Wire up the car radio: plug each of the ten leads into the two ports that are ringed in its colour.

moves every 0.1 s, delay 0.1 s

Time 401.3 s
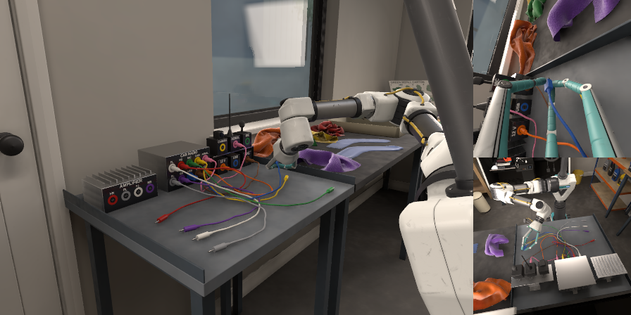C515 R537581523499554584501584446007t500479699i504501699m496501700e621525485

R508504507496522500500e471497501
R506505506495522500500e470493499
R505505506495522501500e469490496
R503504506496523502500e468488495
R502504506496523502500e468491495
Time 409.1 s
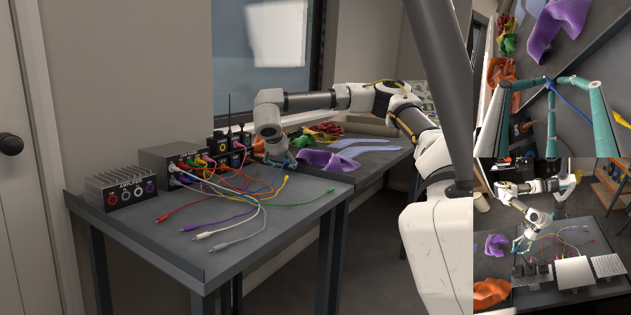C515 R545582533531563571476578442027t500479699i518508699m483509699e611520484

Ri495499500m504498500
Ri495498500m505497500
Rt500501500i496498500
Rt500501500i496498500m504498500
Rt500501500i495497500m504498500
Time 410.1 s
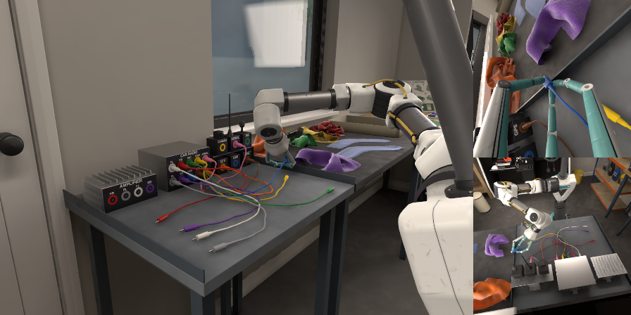C515 R545582533530563571476577441012t500476700i506503700m494503700e611520484

R500499499501500500500t500507498i493496496m506497496
R500501499504500499500
R500502499507500497500t500508498i493496497m507497497
R500503498510500496500
R500503499511500495500
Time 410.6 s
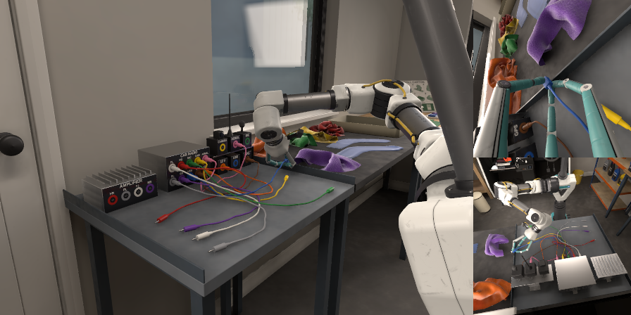C515 R545582533531560573477580444009t500477699i504502699m495501698e610520484

R500503499510500496500
R500502499509500496500e486499499
R500501499507500497500m507497498
R500500499506500497500
R500497499505500498500
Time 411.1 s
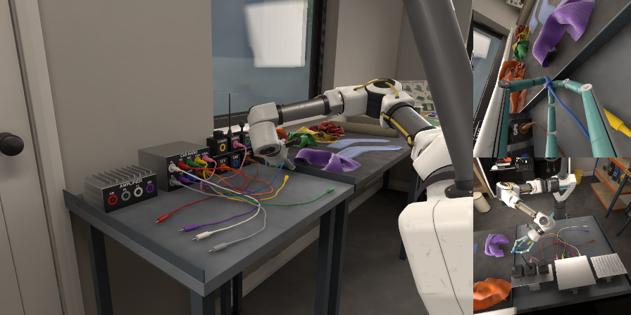C515 R545583534535546582482589457008t500478699i504502699m495502699e604519483

R501495499505500498500
R500494499504500498500
hold
hold
hold
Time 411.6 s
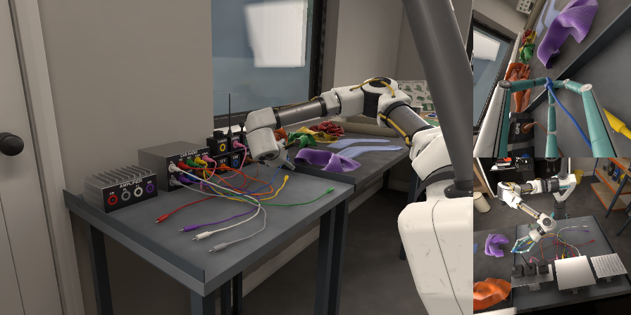C515 R545581534536541584485591462008t500479699i504502699m495502699e602519482

hold
hold
hold
R501500499
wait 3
R501494499500492500500
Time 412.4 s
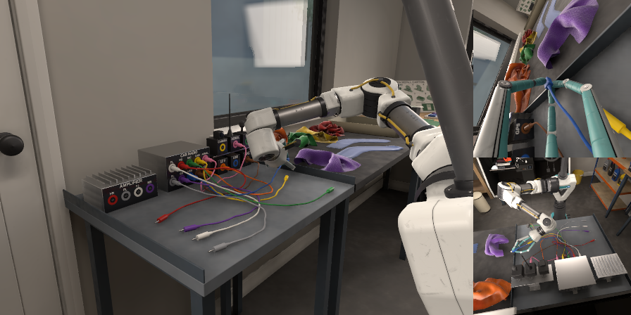C515 R545581534536541584485591462007t500479699i504502699m495502699e602519483

R502489498501485500500
R501484496501479500500
R498483494501477500500
R492484493501477500500
R487486492501477500500
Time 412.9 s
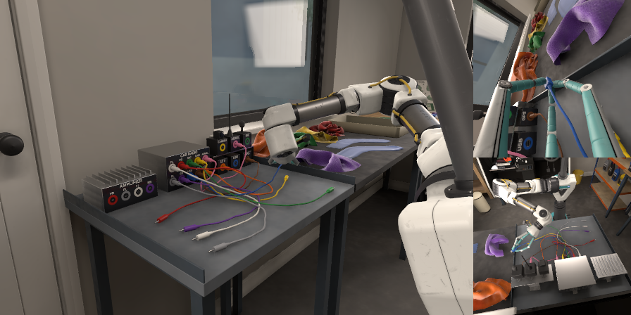C515 R543577534514540591494592460007t500479699i504502699m495502699e614517482

R483489491502477500500e534515502
R480493491502477500500e533523504
R479498492502477501500e532530505
R478501493501477501500
R478505494501477501500
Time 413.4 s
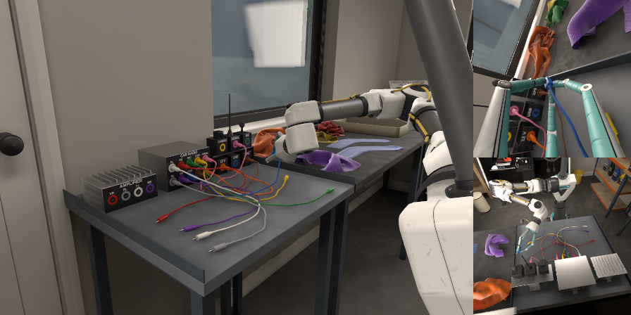C515 R532574530480538590509592463007t500479699i504502699m495502699e632525483

R479506496501477501500e531525499
R480509497501477501500e532530499
R480511498501477501500e532531498
R481511499502477501500e530527496
R482511499502477501500
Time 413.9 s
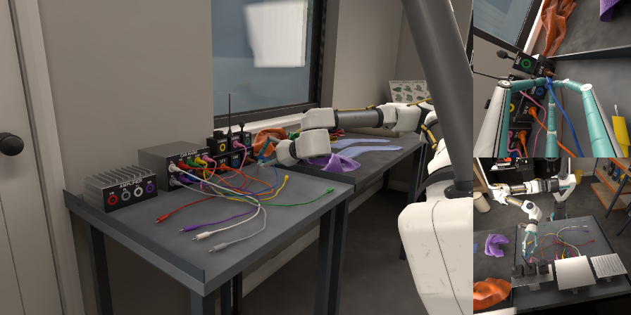C515 R522578529453537580519593468007t500479699i504502699m495502699e642534483

R483511500501477501500
R484511501501477501500
R484510500501482501500
R484508499501487501500
R487505497
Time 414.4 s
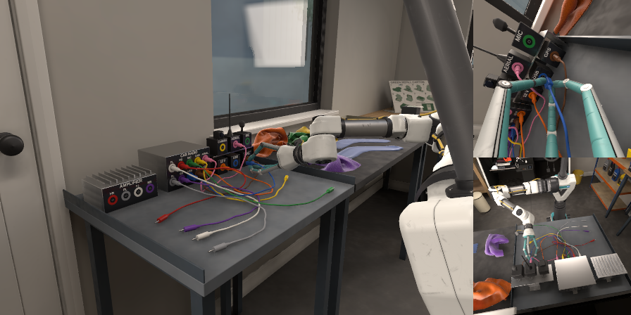C515 R512584528429535561526594477007t500479699i504502699m495502699e652542481

hold
hold
R499499498500499500500
R500499499
R500499499
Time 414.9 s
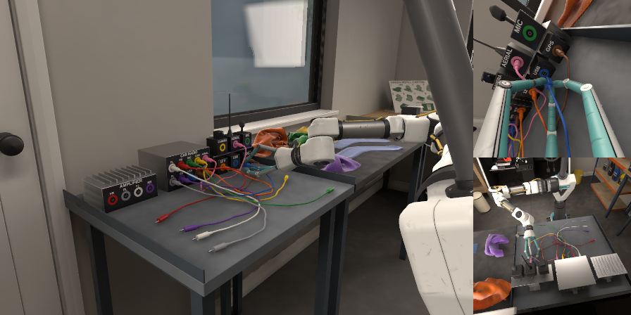C515 R510585528427535559527594478007t500479699i504502699m495502699e651542481

hold
R499498499i493496497m508496497
R493498504t500506499i492496497
R488499509m509496497
R486499510e484491506
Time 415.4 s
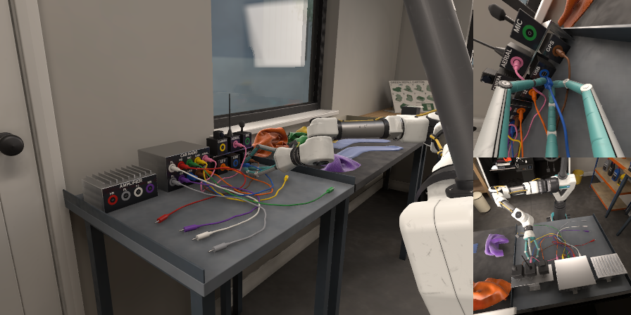C515 R508585529427535559527594478007t500480699i504502699m495502699e649541482

R489499508i491495496
R492498505t500506498
R495498503
R496499502
R497498502
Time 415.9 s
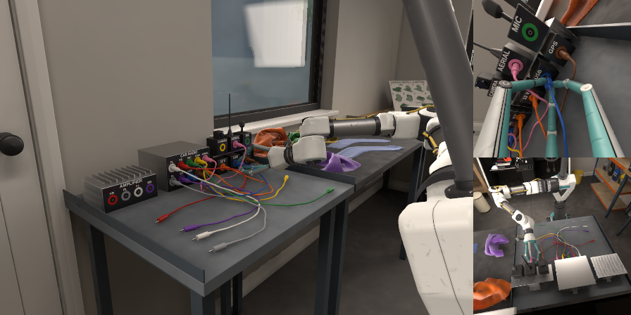C515 R505585532427535559527594478007t500480699i504502699m495502699e645539483

hold
R498499501m509495496
hold
hold
hold
R498500501t500510497i485491493m515492493
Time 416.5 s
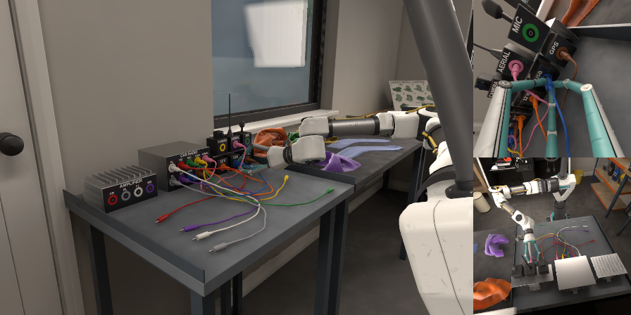C515 R504585533427534559527594478007t500481698i504503699m495503699e645539483

R497500502t500517495i478487489m523487489
R497500502t500517495i476486488m524486488
R497500502t500517495
hold
hold
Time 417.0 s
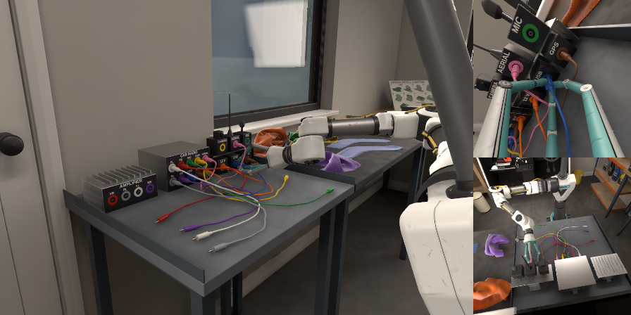C515 R504585533427534559527594478005t500482697i503503699m496503699e644539483

hold
R497501502t500527490i465479478m536479478
R496501503t500537484i454472467m547473467
R495501505t500537483i453472465m547472465
R493501506m547472465
R492501507
R492501508
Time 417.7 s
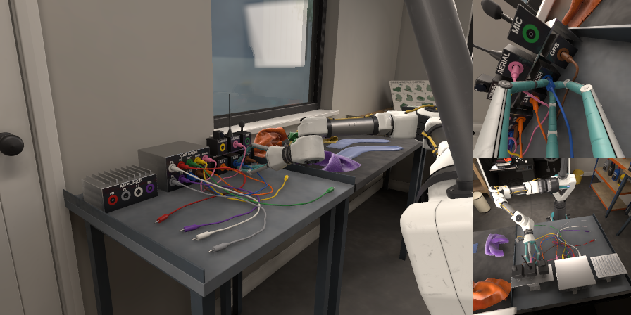C515 R503584534427534559527594479003t500485695i503504699m496504699e643539483

R492502507t500533487i454470466
R492503507i453469465
hold
Ri454469465
hold
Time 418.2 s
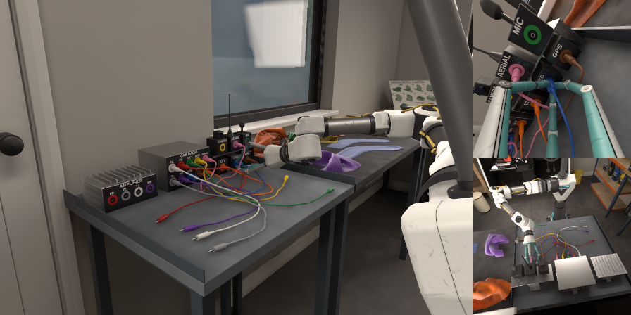C515 R502584535427534559526594479003t500488694i502505699m496505699e641538484

hold
R498502502
R501500499
R502500498m548470464
R502500498t500532487
R502500498
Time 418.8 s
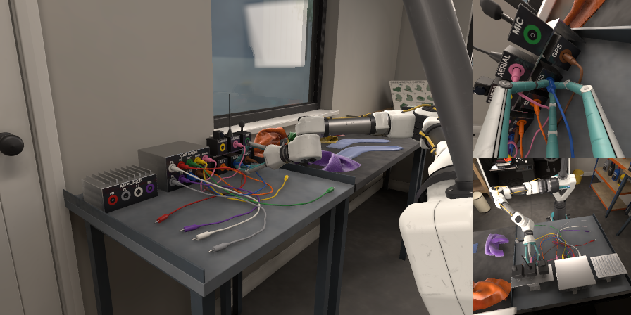C515 R502584535427534559527594478003t500487694i502505699m496504700e642538484

hold
hold
Rt500529489i459472470m543473469
Rt500515497i480485487m522485486
Rt500498503i507500498m496501497
Rt500492505i517506501m486507500
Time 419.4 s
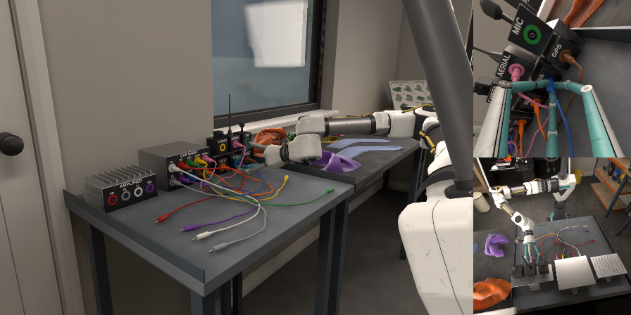C515 R502584535427534559527594478005t500485696i502505699m495504700e643538484

Rt500492504m486506500
Rt500494502i515505502m487506502
Ri509504501m495502501
Rt500495501m499500500
R499496499
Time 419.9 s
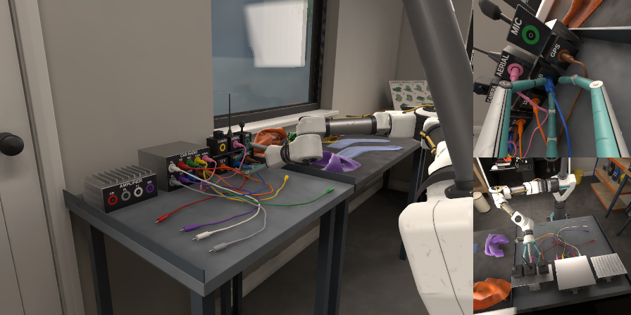C515 R503584535427535559527594478031t500480699i521511700m480511700e643539484

R499492499t500495501
R499490499t500494501i501502500
R499491499t500494502
Ri499500500
Rt500502500i496498499m504498499
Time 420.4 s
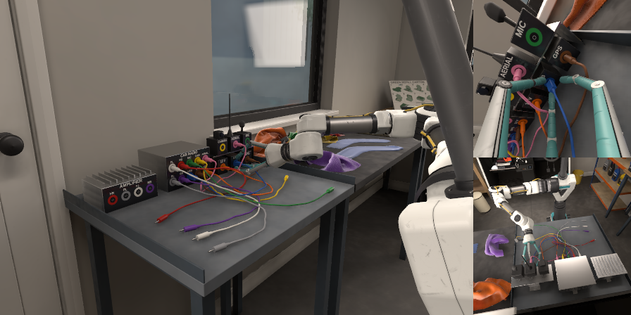C515 R503583535427535559527594478033t500478700i522513700m481511699e643538483

Rt500507498i490494497m510495497
Rt500510497i488493496m512493496
Rt500506498i493496498m507496498
R506494494t500501500i500500501m503498500e505498498
R516487486t500498501i501501501e517503494
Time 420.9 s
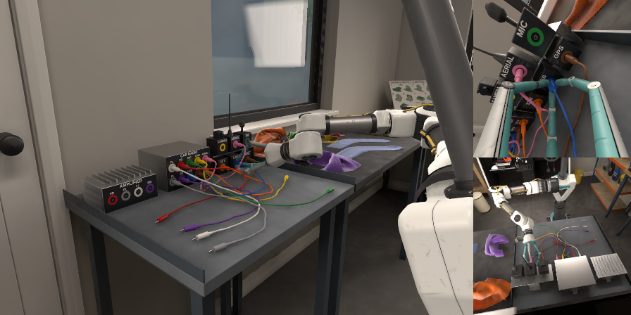C515 R503582535427535559527594478016t500487697i513507697m486509698e643538483

R525478476500502500500i502501501m502498500e527510491
R531473471499504499500t500499501m502499500
R527472471497508497500t500494501i504502501m495503501
R521475474495513495500t500493501i505503501m494504501
R515479477493518493500
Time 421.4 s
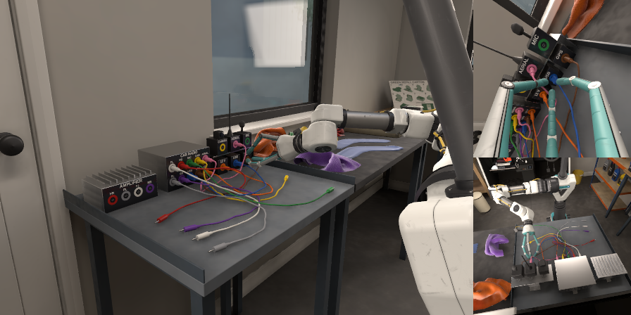C515 R514573526431537563527593475023t500482699i516509699m485508699e652540480

R513483478492520493500i502501501
R514484479492521493500
R514486479492521493500
R514488479491522494500t500504500i496498500m504498500e464476505
R514491479490522495500t500503499i495497498m504497499
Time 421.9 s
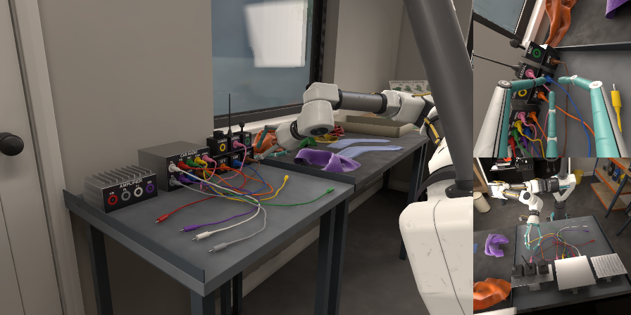C515 R521568518456551574526586456030t500479699i519511700m482511699e642530482

R515494478490522495500t500501500i498499500m501499500
R515497479490521496500t500501500i498499500m501499500
R514500479490521496500t500505499i494497498m506497498
R514503480490521497500t500499500i500500501m500501500
R514506480490521498500t500503499i496498499m504498499
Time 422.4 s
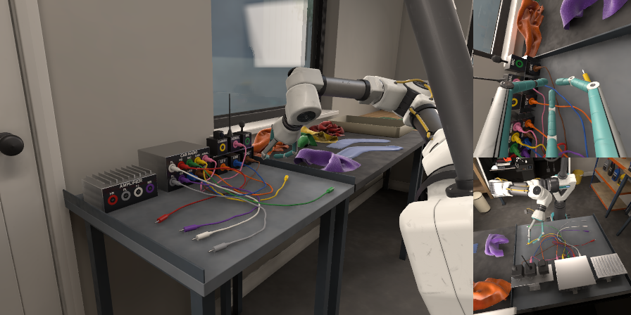C515 R530568508486566574512575435016t500484698i512507698m488507698e624519483

R513508482490521499500t500499501i503501501m497501501
R512510484489521500500t500503500i496498499m503498500e478497500
R511511485489521500500t500499501i503501501m498501501
R509513487490521500500e485499501
R508514489490520501500i503502501e486497499
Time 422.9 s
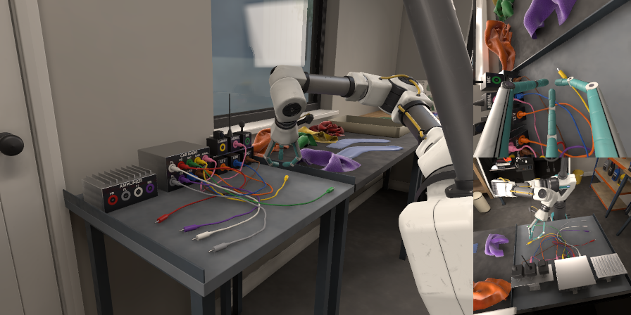C515 R537573501509577563489564424019t500484699i514508699m487508699e615517482

R506511492492515501500e492495498
R504506495496509501500
hold
hold
hold
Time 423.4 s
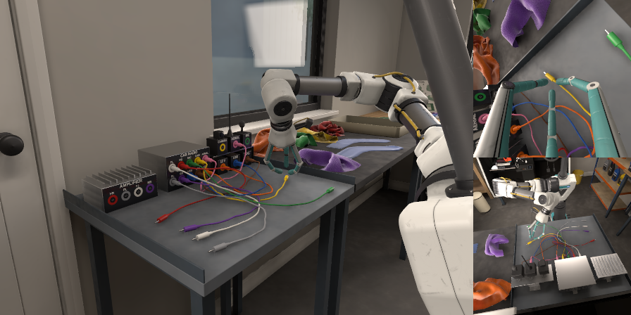C515 R539577498516581557478559422020t500483699i514508699m486508699e613515482

hold
R503501509
R506505519
R507510523
R506514520
R504515511
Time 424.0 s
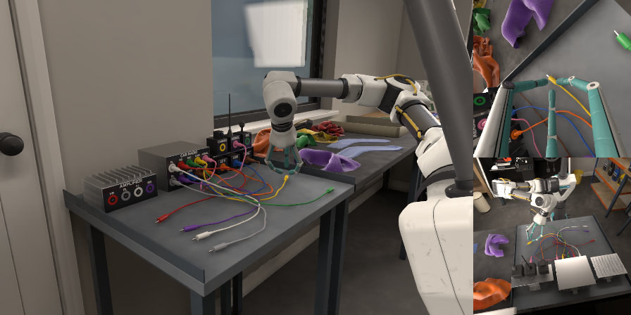C515 R541579504516581556478559422020t500483699i514508699m486508699e616518483

R502515504
R501512500
R500510499
R500508499
R500505499
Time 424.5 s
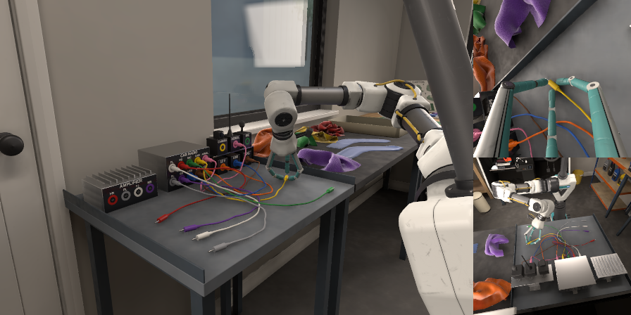C515 R542585507516581557478559422020t500483699i514508699m486508699e617521484

R500504499
Rm499503501
Ri501504501
Rt500505500i496501501m503501501
hold
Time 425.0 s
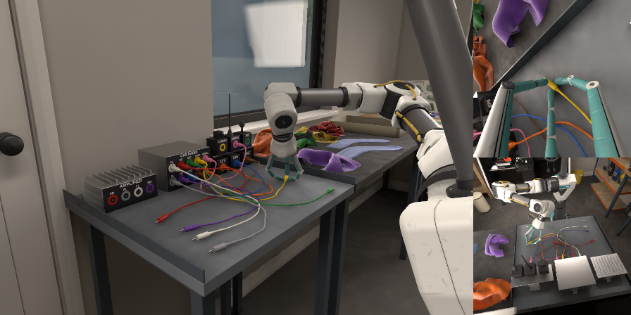C515 R541586507516581557478559422018t500483699i514505698m486505698e617522484

Rt500505500m503501501
Rt500499500i500503501m499503501
Rt500503499i497501500m503501500
hold
Rt500504499
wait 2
R503501508499503500500
R506500517499506500500
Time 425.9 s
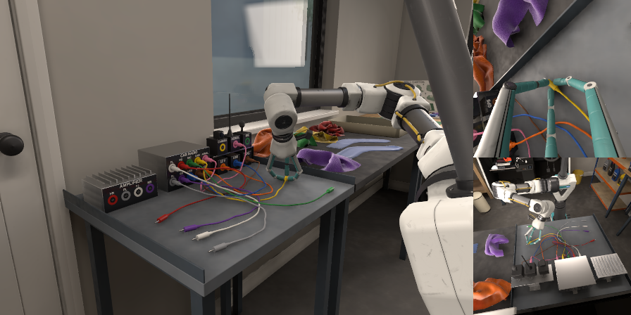C515 R542586507517581557478559422011t500487699i511504699m489504699e617522484

R510501529499510500500
R512501534500512500500e500503501
R511501531500512500500
R509501524500509500500
R505501514
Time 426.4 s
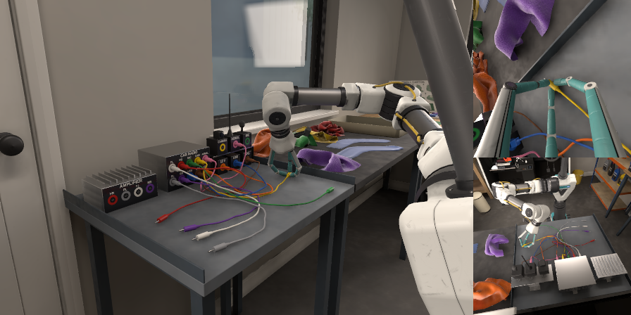C515 R546586519525581553466558426011t500488699i511504699m489504699e617522484

hold
R501501502501501500500
R501501500
hold
hold
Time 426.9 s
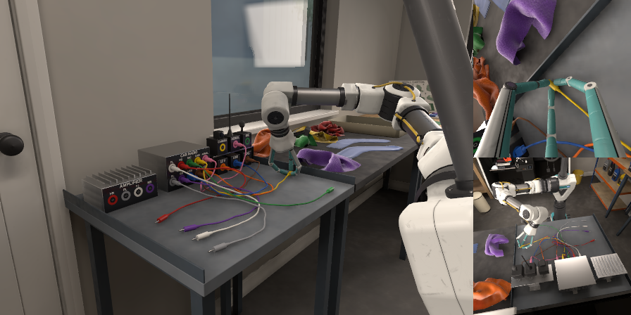C515 R547586521526581553464559427011t500488699i511504699m489504699e617523484

Rt500501500i497500499
R501498499
R501481501499503500500
R502463504498506500500
R506457512498511501500t500502499
R511469519497514502500
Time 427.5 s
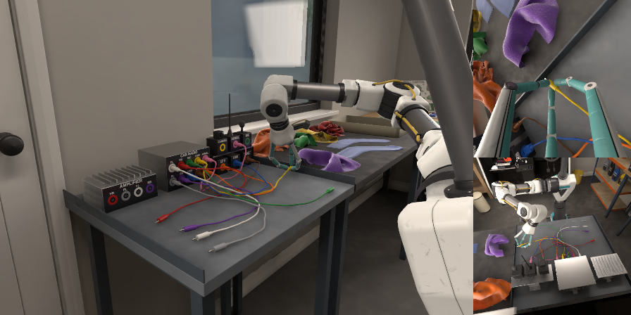C515 R547579522528582550461558428011t500488699i511505699m489505699e617521484

R513495521497514502500
R511513517498511502500m503499499
R507516509499507501500i499500500
R503509503t500499501i501501501m500500501
Rt500502501i498499501m502499501
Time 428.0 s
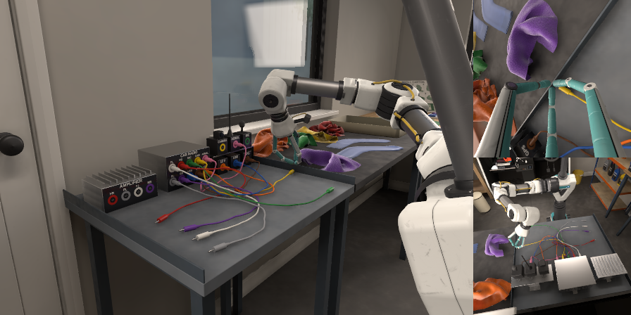C515 R552579529534584542448554434007t500490698i508505698m492505699e616522484

Ri498499501m503499501
R500499498t500504500i497498500m504498500
Rt500504500i496498500m504498500
R498498495501499499500t500496500i504502500m496502500
R492493485502496499500t500490500i509505500m491505500e494494498
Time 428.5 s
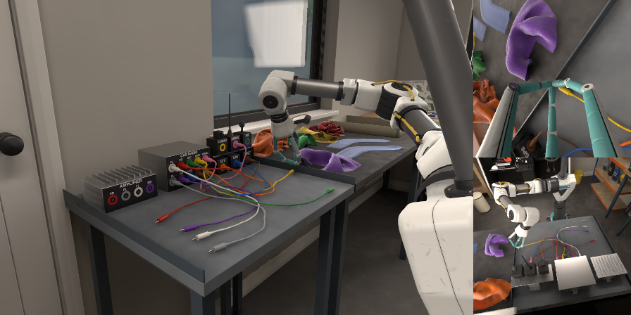C515 R552579529534584542448554434000t500493699i506503700m495503700e616522484

R484489473503492498500
R479490463503489498500
R479496463503489498500e488490496
R485500474e490492497
R493500487501497499500
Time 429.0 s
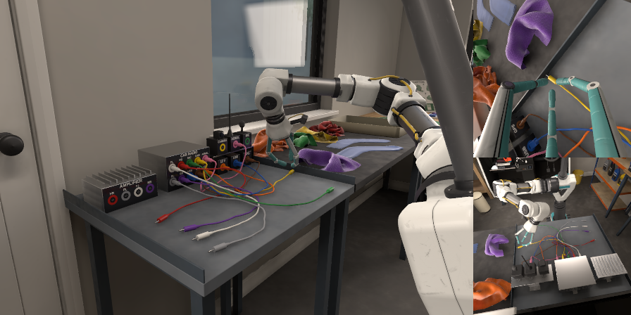C515 R544577517530581550459558430021t500483699i515508699m486508700e612517482

hold
hold
hold
R506501508
R511504517500499500500
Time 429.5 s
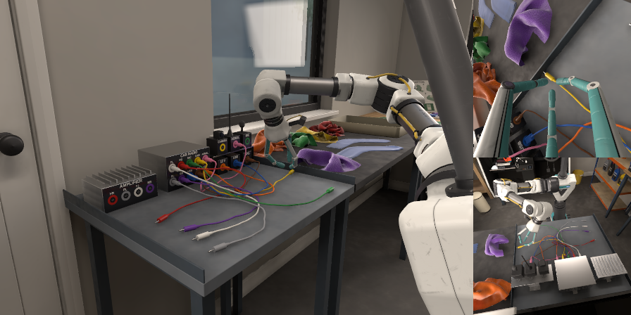C515 R544577517530581550459559430021t500483699i515508699m486508700e612516482

R514510521
R512514518
R507514511
R503514504
R500513500
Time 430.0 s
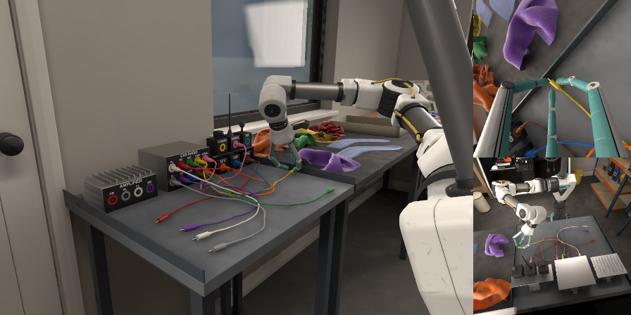C515 R548583524530581550460558429021t500483699i515508699m486508700e616520484

R500511498
R500507498
R500505498
R500504499500499500500
Ri500503501m499504501
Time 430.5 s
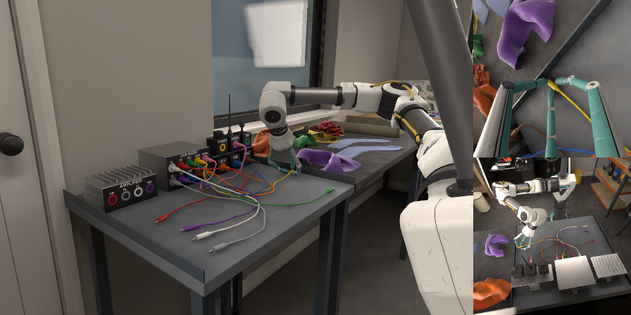C515 R548586523530581551460559430019t500483699i515506699m486505699e616522484

Rt500502500i498503501m502503501
Rt500505500i496501501m504501501
hold
Rt500501500i496501501m504501501
Rt500502499i499503500m502502500
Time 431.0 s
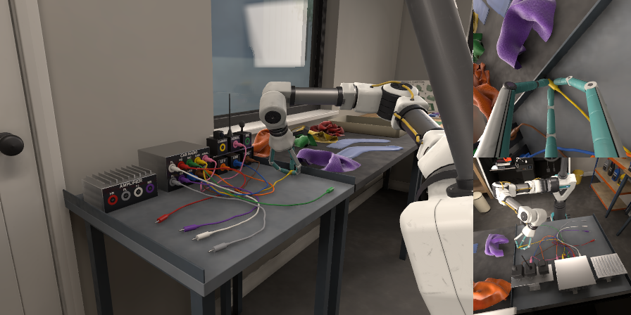C515 R548586524529581551460559429013t500486700i512504699m489503699e616522484

Rt500503499i497501499m504501499
Ri497502499
Rm503501500
Ri497501500
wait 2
R500481498499503500500
R499462499498506501500
R502456506498511502500m503500499e491484494
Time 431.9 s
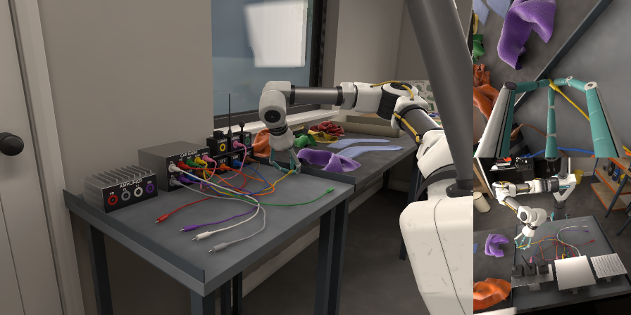C515 R548582524531581549458558430011t500488699i512505699m489504700e615520484

R507467513498514502500i497500499
R510494517498513502500
R509513514498510501500
R507516508499506501500
hold
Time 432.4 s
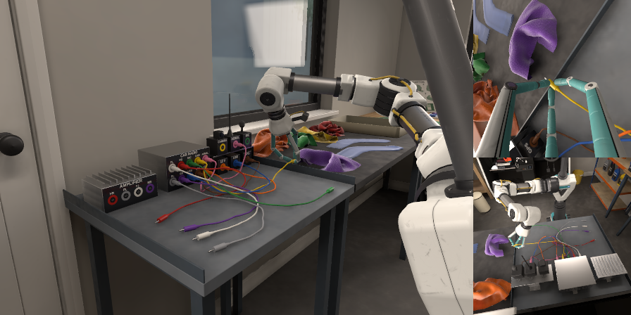C515 R551578529536584541446555436011t500489699i512505699m489505699e614519483

R501501499
hold
hold
R498503496506500495500i499500500m502500500
R497506494512500490500i500501500m500501500
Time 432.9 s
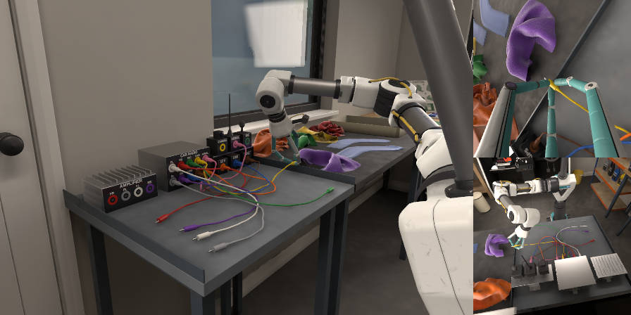C515 R552579529536584541445555437011t500488699i512505699m489505699e614520483

R495509492516500486500t500499500i501501500m499501500
R495511492517500485500t500499500i502501500m498501500
R497510493517500484500t500499500i502501500m498501500
R498509494516500485500m498501500
R499506496512500489500t500502499
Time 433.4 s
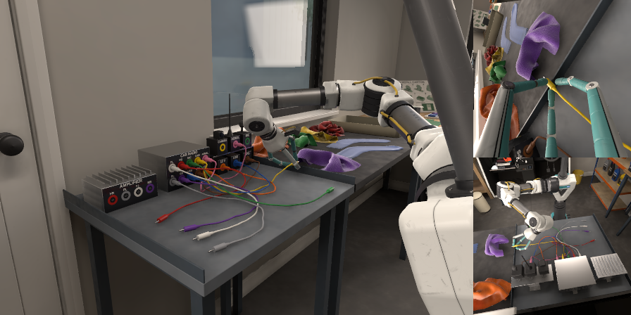C515 R551581528553560560460580454019t500482700i514507699m487506700e600518482

Rt500504499
Rt500505498
Rt500502499i498500500m503500500
Rt500501500i496499500m505499500
Rt500499500
